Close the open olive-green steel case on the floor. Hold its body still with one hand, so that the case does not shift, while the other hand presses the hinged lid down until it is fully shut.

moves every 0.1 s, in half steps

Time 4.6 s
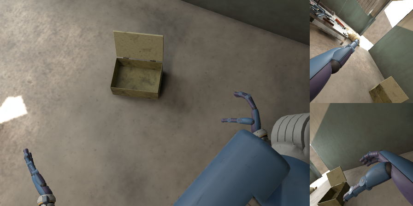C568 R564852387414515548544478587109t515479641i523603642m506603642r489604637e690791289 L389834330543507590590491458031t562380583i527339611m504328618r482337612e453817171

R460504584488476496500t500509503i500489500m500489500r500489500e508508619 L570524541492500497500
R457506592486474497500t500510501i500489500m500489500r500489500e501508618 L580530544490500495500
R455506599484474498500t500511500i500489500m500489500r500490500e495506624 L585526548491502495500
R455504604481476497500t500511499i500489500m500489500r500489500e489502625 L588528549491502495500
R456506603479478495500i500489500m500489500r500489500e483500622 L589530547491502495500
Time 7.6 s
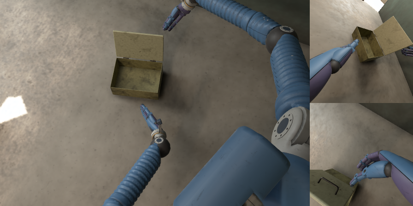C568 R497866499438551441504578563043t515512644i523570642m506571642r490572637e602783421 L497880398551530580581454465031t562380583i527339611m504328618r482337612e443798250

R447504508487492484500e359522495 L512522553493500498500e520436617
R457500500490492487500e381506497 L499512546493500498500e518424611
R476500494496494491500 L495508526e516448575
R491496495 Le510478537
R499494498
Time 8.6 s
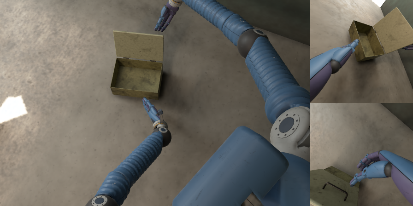C568 R488868500447552433509582557043t515512644i523570642m506571642r490572637e580785421 L498885407552532579581451467031t562380583i527339611m504328618r482337612e446784271

hold
R503490497 L499492498e506496509
Le504494509
R503490497
hold
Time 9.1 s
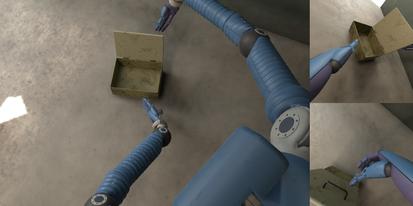C568 R489868499447552433509582557043t515512644i523570642m506571642r490572637e582785421 L498885407552532579581451467031t562380583i527339611m504328618r482337612e446782272

L500496500
Rr500499500
R493492494496500500500t500504500i500496500m500496500r500496500 L497498503
R482492488490502502500t500505500m500495500r500495500 L493504509e516522498
R472490479484502504500i500495500r500495500 L491508516e523534493
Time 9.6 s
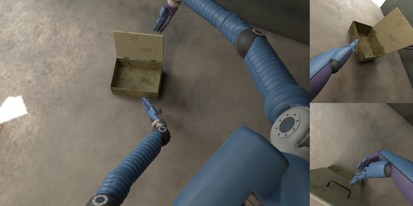C568 R486867498446548431508585552036t515516644i523567642m506567642r490567637e579784421 L497886409552532579581451467031t562380583i527339611m504328618r482337612e447783271

R468490472480502504500t500505500i500495500m500495500r500495500 L490510523e528538495
R464490469478502504500t500506501i500497500m500499500 L489510526e531534503
R465494464478502504500t499500500i501500500r500499500 L489508528e531528509
R469494465480502504500t500502500i500499500m500499500r500499500 L493506526
R476498466483500505500t500510500i499494498m500496499 L496504523
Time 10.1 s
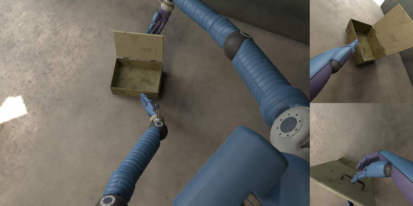C568 R477866489443531424506594534028t515520645i523563642m506564642r490563637e567785419 L494889416552532579580451467031t562380583i527339611m504328618r482337612e453790272

R483498474486500503500t500501500i500499500m500498500 L499498520
R489498478490502502500 L500498515
R494494485t500494499 Li500500499
R501496491 Li501500500
Rt500499500 L503494501i501501501
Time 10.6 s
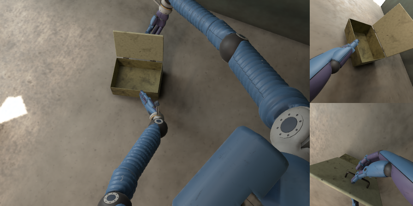C568 R474866486442526423505596528027t515521644i523563642m506562642r490563637e563786418 L494889418551533579581451468032t562380583i526338610m504328618r482337612e455790274

hold
Li502502502
hold
hold
Li502502502
L501496502
Li502502503
L503494501i503502503
hold
Li503502502
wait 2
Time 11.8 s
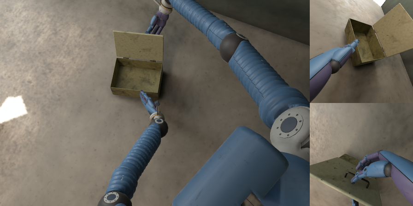C568 R474866486442526423505596528027t515520645i523563642m506562642r490563637e564786418 L494889418551533579581451468032t562380583i527338610m504328618r482337612e456790275

R500490489498500501500t500502500i500498500m500498500r500498500 Li503503503
R502488482496500501500i500499500m500499500r500496500
R502488484t500509500i499496499m500498499r500495500 Li503504504
R502490489t500516500i499492498m500496499r500495500
R501490491t501521499i499489496m500494498
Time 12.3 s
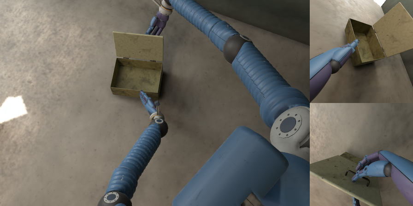C568 R474865483442524422504596527016t515528645i522558641m506560641r490558637e568788418 L494889418551533579581450468031t562380583i527339610m504328618r482337612e455790275

Rt501517499i499491497r500498500
Rt501517498i499493498m500494499r500496500
R500500496t500514499i499493499m500495500r500495500 Li503503504
Rt500514498
Rt500515498i499491498m500497500r500497500
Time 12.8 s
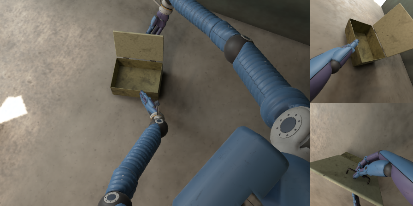C568 R474864483442524422504596527002t516535645i522553641m506551640r490551637e568788418 L494889418551533580581451469032t562380583i527339611m504328618r482337612e456790275

Ri499491497
hold
Li503503503
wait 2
R499494486504498500500i498491496
R497488475510498498500 Li502504503
R496482463516500498500
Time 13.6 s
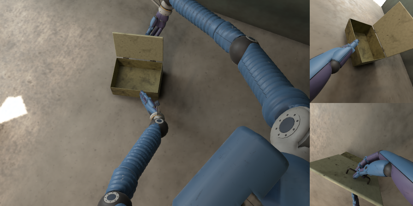C568 R474863481442529423505595532001t516535644i522553641m506550640r490550637e573790417 L494889418551533580581451469031t562380583i527339611m504328618r482337612e456790275

R494480453520500496500
R493480445523500498500 Li502505505
R493484443525500497500 Li502504505
R492490441525500497500e562502495 L502496499
R491494439525500497500 Li502504505
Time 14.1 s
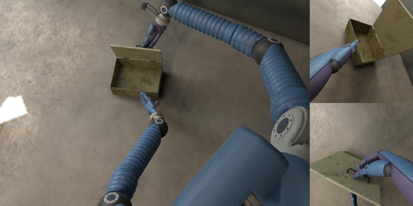C568 R472860467444548432509585552001t516535644i522553641m506550640r490550637e596792416 L494889418551533580581451469031t562380583i528340612m504328618r482337612e455790274

R491500439525500497500 Li502503504
R492504441525500497500t501517497i499487495m500497499
R493508443525500497500r500497500 Li501502503
R493512443525500497500 Li501502502
R492518445525498497500
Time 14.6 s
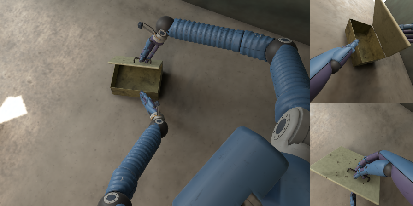C568 R470864452446564446512570571001t515535644i524553642m506549640r490548637e607791415 L494889418551533580581451469031t562380583i527340612m504328618r482337612e455790274

R493520449525498497500 Li501501501
R494524451526500496500 Li501502502
R493528454527500498500 Li501502502
R493534455525500499500t501516499i497486494 Li501502502
R493534460525500497500
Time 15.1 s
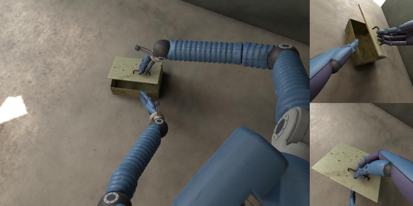C568 R468874441448577463514550585000t515536644i524554642m506550641r490547637e610796411 L494889418551533579581451468031t562380583i527340611m504328618r482337612e455790274

R495530465523498498500e490526480
R495530470521498498500t502515498i497484493e490524480
R496526478516500498500
R497520482512500497500t502513498i497484493m500496498 L503496501
R497512486510500498500
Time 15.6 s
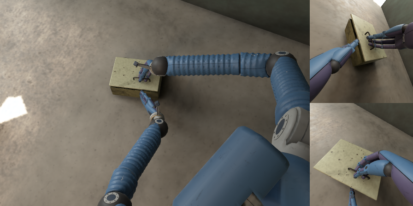C568 R467883436451584476515535592000t516538644i524555642m506551641r490547637e609801406 L494889418551533580581451468031t562380583i527339611m504328618r482337612e456790274

R497508488506498500500
R498506490504498500500 L502496499
R499504492504500500500 Li502502502
Ri496483492
R498500494502498499500 L501496502
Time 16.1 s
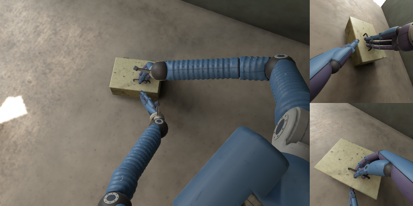C568 R467885435451585480515531594000t516538644i523555642m506551641r490547637e609804404 L494889418551533579581451468031t562380583i527339611m504328618r482337612e455790274

R498500494502498499500
R500500494
R500500494t502513498i497482492 Li502502503
R500502494502500499500
hold
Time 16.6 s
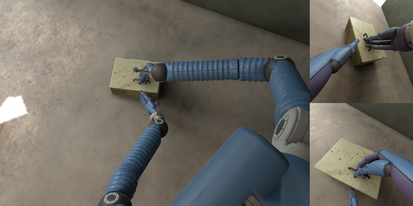C568 R467886435451585481515529594000t517539644i523555642m506548640r490547637e608804403 L494889418551533580581451469031t562380583i527339611m504328618r482337612e456790274

R498502494i497481491
R499502496502498499500 Li502501501
L502496499
R501504497r500503502
R501506497503500501500 L501496502
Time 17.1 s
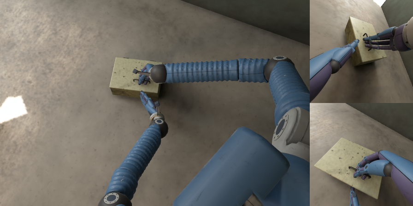C568 R467887434452586482515528595000t517539644i523553642m506547640r490545636e608805403 L494889418551533579581451468032t562380583i527339610m504328618r482337612e456790274

R500508496504500500500
R500512496
Rt500512498r499505503 Li502502502
R500510496
Rt499513498r499507504 Li501503503
hold
R500510496t500510499i498488494r499506503
Rt500503500i499496498r500502501
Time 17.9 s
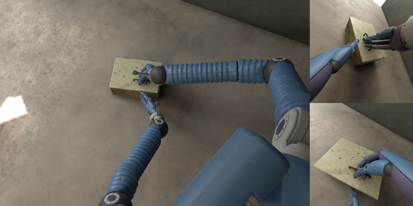C568 R467887434452587484515525596000t517538644i523552641m506547639r490543634e607806402 L494890418551533580581451468031t562380583i528339611m504328618r482337612e456791274

Rt500499500i500501500m500501500r500500501
R500508496r500501501
R501504497t500499500i500501500m500502500r500503502
R501502497i500501500m500503501r500505502
Rt500497500i500503500m500505501r500507502
R501500497t500490501i500508500m500511502r500512503 Li500502503
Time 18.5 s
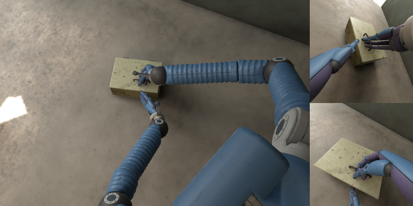C568 R467887434452586484515526595002t517535644i523555641m506548638r490542633e608806402 L494890418551533580581451468031t562380583i527339611m504328618r482337612e456791274

R502500499t499486500i500512500m500516503r499521504
Rt498486500i500512501m500522504r499529505
R503502501500500500500t498487500i500511501m500522504r499526504 Li501502502
Rt499488500i500510501m499525503r499531504 Li501503502
Rm499522502r499528503
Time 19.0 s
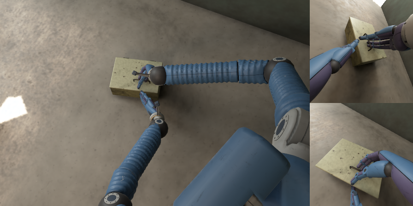C568 R466886433452586485515525596041t515515645i523572642m506569640r490565634e608806402 L494889418551533580581451468031t562380583i526339611m504328618r482337612e456790274

Rt500497500i500501500r498525503 L500496500i502502502
R510506505500500504500t500497500i500501500m499515502r498523503 L500496489i502503503
R520492507498502511500t500496499m499512502r497521503e527492502 L498494473i502503504
R529472512498504518500m499508502e545482504 L497486454i500501501
R533454519500506522500i500500499m500498501r497514503e555478502 L498478439i499498498e457500450
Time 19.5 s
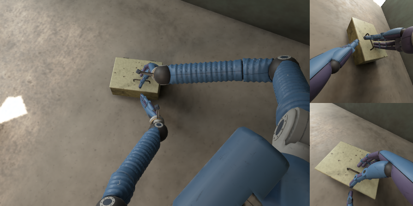C568 R469883435446583487515525596060t515508644i523575643m505590643r489591637e613804403 L494889412552533579581451468030t562380583i528342614m504328618r482337612e451790270

R531442524501506525500i500499500m501488500r499500501e558476501 L505468436i499497497e455490455
R531440529501506525500m501486499r501487500e556478500 L513464439e455472473
R526442535501506525500r502484500e548480496 L519458445e459446499
R523444538503508525500r502486499e543486494 L523454450e465422525
R518450536504506522500e533492491 L523454459e477406550
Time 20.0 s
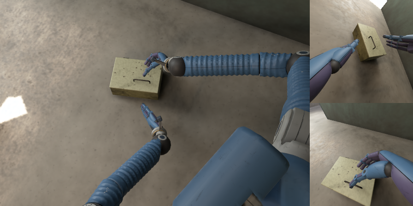C568 R476867444428569492515526595052t515508644i523575643m506576642r489579638e628797403 L497879397551533579581451468031t562380583i527339611m504328618r482337612e438778266

R515462528503504518500e524498491 L522464468e495398571
R510474520501504513500r500499500e513504490 L512476480500502500500e508420564
Re504506494 L503488492e509462535
hold
hold
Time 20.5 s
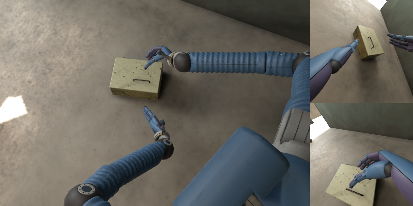C568 R477862448422562495515527595052t515508644i523575643m506576642r490576637e632796402 L500874392552532579581451467031t562380583i527339611m504328618r482337612e437761276

R500494500
L502496499
hold
R500498500 L504498500e509500512
Le510498513
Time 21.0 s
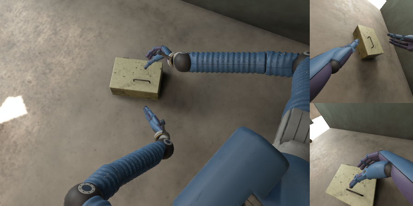C568 R477862448422562495515527595052t515508644i523575643m506576642r490576637e632796402 L500874392552532579581451467031t562380583i527339611m504328618r482337612e438760277

R500498500
hold
hold
hold
hold
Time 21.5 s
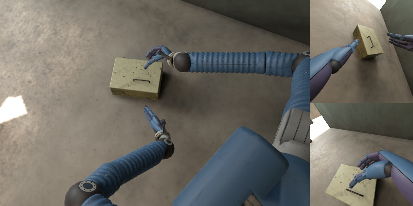C568 R477862449422562495515527595052t515508644i523575643m506575642r490576637e632796402 L501874392552532579581451467031t562380583i527339611m504328618r482337612e438760278

hold
hold
hold
hold
hold
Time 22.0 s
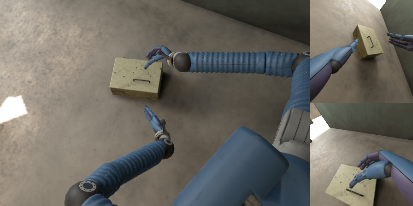C568 R477862449422562495515527595052t515508644i523575643m506576642r490576637e632796402 L501874392552533579581451467031t562380583i527339611m504328618r482337612e438760278

done
